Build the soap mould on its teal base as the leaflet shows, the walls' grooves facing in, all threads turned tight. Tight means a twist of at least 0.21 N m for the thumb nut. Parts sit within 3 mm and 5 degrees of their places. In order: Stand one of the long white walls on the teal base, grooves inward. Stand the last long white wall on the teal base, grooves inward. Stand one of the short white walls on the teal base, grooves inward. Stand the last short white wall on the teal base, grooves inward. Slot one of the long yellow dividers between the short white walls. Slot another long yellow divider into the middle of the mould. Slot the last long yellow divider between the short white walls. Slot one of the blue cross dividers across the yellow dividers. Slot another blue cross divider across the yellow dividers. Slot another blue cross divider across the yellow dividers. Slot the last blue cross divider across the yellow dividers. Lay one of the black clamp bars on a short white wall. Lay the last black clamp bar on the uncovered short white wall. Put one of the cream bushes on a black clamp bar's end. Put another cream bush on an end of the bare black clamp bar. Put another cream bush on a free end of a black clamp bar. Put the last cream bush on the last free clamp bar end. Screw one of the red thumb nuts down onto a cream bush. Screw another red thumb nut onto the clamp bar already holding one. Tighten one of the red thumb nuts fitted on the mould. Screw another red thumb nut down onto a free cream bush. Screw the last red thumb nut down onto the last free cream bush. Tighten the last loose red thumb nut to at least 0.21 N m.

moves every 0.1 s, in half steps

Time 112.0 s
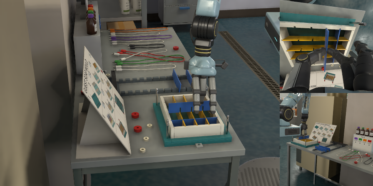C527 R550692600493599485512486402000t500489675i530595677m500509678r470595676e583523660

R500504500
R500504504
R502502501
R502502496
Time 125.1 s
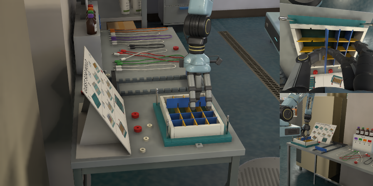C527 R548693612499599487511487401000t500489675i530595676m500509678r470595676e578525672

R500504504e496506505
R501504498
R500504496
R498504499501500498500
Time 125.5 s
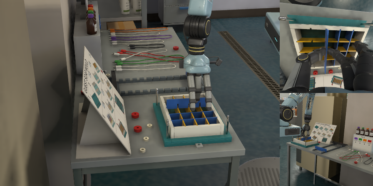C527 R548694612499599487511487401000t500489675i530595676m500509678r470595676e577526672

R499504502
R499506502
hold
hold
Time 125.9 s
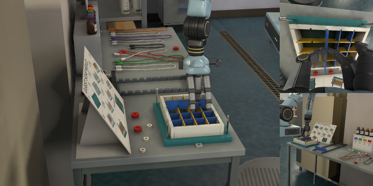C527 R548695612500599488511488401000t500489675i530595676m500509678r470595676e576527672

hold
R500506500501500498500
R498514499
R498518499499500497500
R500518500496500498500
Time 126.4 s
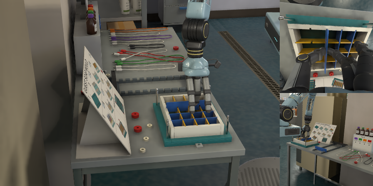C527 R548698612501599488510488401000t500489675i530595676m500509678r470595676e574529672

R502518501
R499520502497500501500
R500520500497500501500
R500518500496500500500
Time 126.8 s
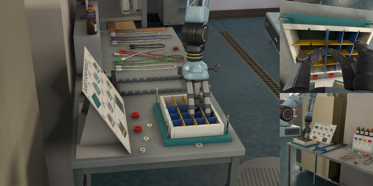C527 R548701612502599486510486402000t500489675i530595676m500509678r470595676e572532672

R502514501
R500510500
hold
hold
